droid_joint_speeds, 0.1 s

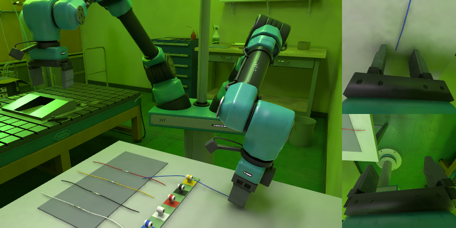R joints -2 32 82 -22 69 11, 669 -346 1078, 0 0 -100, 0 -100 0, 94. L joints -2 60 60 -7 64 -98, 781 221 869, -6 -24 -97, -97 24 0, 47. Camera 1347 206 1257, -91 -25 -33, -26 97 0

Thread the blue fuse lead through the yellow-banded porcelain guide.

[0.00, 0.00, 0.00, 0.00, 0.00, 0.00, 0.00, 0.00, 0.00, 0.00, 0.00, 0.00, 0.00, 0.23]
